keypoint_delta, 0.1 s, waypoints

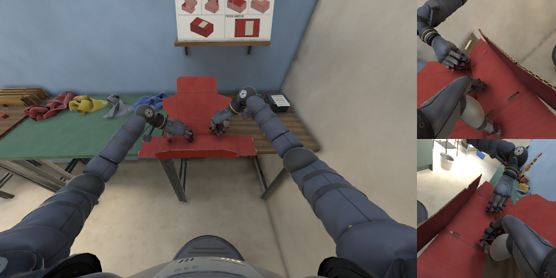R 55 501 483, 1 100 -5, -100 1 2, 3, tips 16 42 120, 21 58 123, 4 61 124, -12 65 122, -27 68 109. L -146 540 468, 1 98 19, -100 2 -2, 93, tips 15 8 124, 21 -100 125, 4 -101 125, -13 -101 122, -28 -101 104. Base. Head 1 49. Camera 1426, 0 75 66, 100 0 0

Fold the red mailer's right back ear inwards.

R500502503509499501487499501t499487504i500506502m500504501r500500500l500500500 L498520501512500497483503497t503485503i502514503m500501500r501500500l500500500 B500500500 E499500
